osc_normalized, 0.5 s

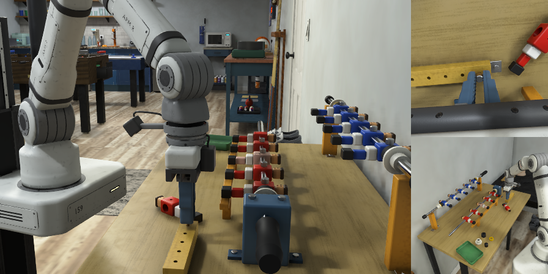R 545 -237 45, 1 1 -100, -26 97 0, 11. Camera 815 -848 331, -36 91 -23, 93 37 0

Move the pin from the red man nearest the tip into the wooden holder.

[0.003, 0.000, -0.053, 0.000, 0.000, 0.000, 1.00]
